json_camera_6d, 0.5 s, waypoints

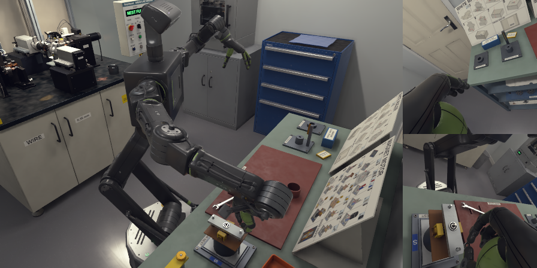R 114 252 785, 2 85 53, -26 -51 82, 0, tips 18 35 107, 20 55 108, 7 44 63, -10 43 56, -22 42 51. L 173 -337 1412, 1 85 53, -99 -7 13, 96, tips 15 12 123, 21 -106 124, 4 -106 125, -13 -107 122, -28 -104 102. Base. Camera 775, -1 -85 -53
{"right": {"position": [0.114, 0.252, 0.785], "rotation": [-0.964, 0.155, -0.214, -0.264, -0.511, 0.818], "gripper": 0.000, "thumb": [0.018, 0.035, 0.107], "index": [0.020, 0.055, 0.108], "middle": [0.007, 0.044, 0.063], "ring": [-0.010, 0.043, 0.056], "little": [-0.022, 0.042, 0.051]}, "left": {"position": [0.173, -0.337, 1.412], "rotation": [-0.149, 0.529, -0.835, -0.989, -0.072, 0.131], "gripper": 0.096, "thumb": [0.015, 0.012, 0.123], "index": [0.021, -0.106, 0.124], "middle": [0.004, -0.106, 0.125], "ring": [-0.013, -0.107, 0.122], "little": [-0.028, -0.104, 0.102]}, "base": [0.000, 0.000, 0.000]}

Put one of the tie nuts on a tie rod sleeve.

{"right": {"position": [0.113, 0.266, 0.790], "rotation": [-0.961, 0.157, -0.229, -0.277, -0.504, 0.818], "gripper": 0.000, "thumb": [0.018, 0.040, 0.104], "index": [0.020, 0.050, 0.105], "middle": [0.007, 0.044, 0.064], "ring": [-0.010, 0.043, 0.057], "little": [-0.022, 0.042, 0.051]}, "left": {"position": [0.172, -0.338, 1.412], "rotation": [-0.149, 0.529, -0.835, -0.989, -0.071, 0.131], "gripper": 0.096, "thumb": [0.015, 0.012, 0.123], "index": [0.021, -0.106, 0.124], "middle": [0.004, -0.106, 0.125], "ring": [-0.013, -0.107, 0.122], "little": [-0.028, -0.104, 0.102]}, "base": [0.000, 0.000, 0.000]}
